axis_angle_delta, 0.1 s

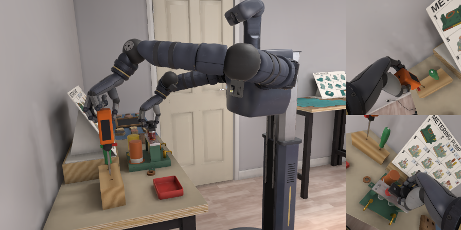R 508 -55 167, 0 -2 -100, 100 8 0, 22, tips 15 27 124, 21 65 125, 4 64 125, -12 63 122, -28 60 109. L 686 222 278, 2 -1 -100, -100 -4 -2, 36, tips 16 -21 124, 25 -72 125, 6 -72 125, -10 -43 56, -22 -42 51. Base. Camera 644 990 426, -22 -95 -20, -97 23 -5

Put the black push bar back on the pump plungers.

right position: 0.0 0.0 -0.1; rotation: -0.79 0.60 0.10 0.1; gripper: 0.7; thumb: -0.1 1.2 -0.4; index: 0.0 -0.7 -0.2; middle: 0.0 -0.4 -0.2; ring: 0.0 -0.2 -0.1; little: 0.0 0.0 0.0
left position: 0.0 0.0 0.1; gripper: 2.1; thumb: 0.4 -3.0 -0.9; index: -0.2 1.5 -0.3; middle: 0.0 1.4 -0.5; ring: 0.0 0.0 0.0; little: 0.1 0.1 0.1
base: 0.0 0.0 0.0
